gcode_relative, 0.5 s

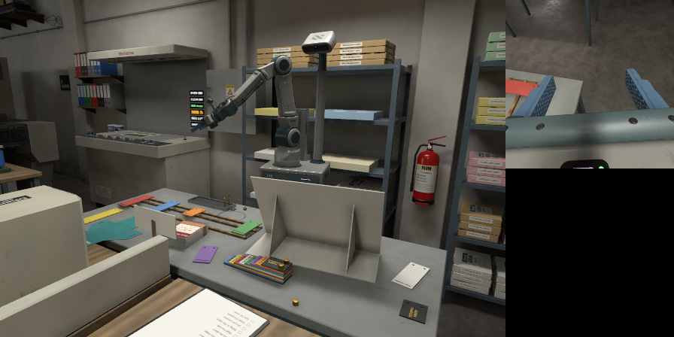R 260 -456 344, 2 -85 -52, -100 -4 3, 88. Base. Camera 1839 451 539, -91 -34 -23, -35 94 1

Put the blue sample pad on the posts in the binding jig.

G91 G1 X103.0 Y-16.2 Z-77.0 A8.7 B0.4 C22.5 S82.8
